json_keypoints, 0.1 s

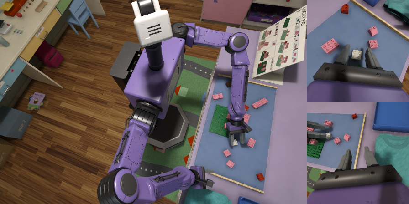R 432 -345 150, 67 24 -71, 33 -94 0, 40. L 540 -107 63, 35 -63 -69, -87 -49 0, 48. Base. Camera 258 -362 1077, -24 30 -92, 92 36 -13
{"right": {"points": [352.3, -373.0, 234.4, 422.2, -316.2, 149.6, 442.3, -373.0, 149.6]}, "left": {"points": [497.6, -31.6, 146.4, 510.1, -123.7, 63.2, 569.6, -90.3, 63.1]}, "base": [0.0, 0.0, 0.000]}

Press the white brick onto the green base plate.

{"right": {"points": [350.1, -375.9, 230.5, 419.6, -318.7, 145.6, 440.2, -375.3, 145.7]}, "left": {"points": [496.8, -32.3, 142.4, 509.5, -124.4, 59.2, 568.9, -91.0, 59.2]}}
